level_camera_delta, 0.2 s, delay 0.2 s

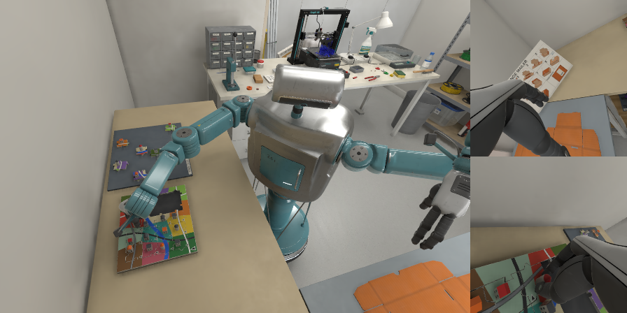R -317 746 448, 2 100 -1, -73 2 69, 4, tips 16 33 124, 16 58 125, 6 45 64. L 455 451 292, 0 100 0, 59 0 81, 96, tips 15 12 123, 21 -106 124, 4 -106 125. Base. Camera 1578, 3 68 74, 100 -5 0

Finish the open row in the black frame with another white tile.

R500500500500500500504t500497500i500503500m500500500 B500500500
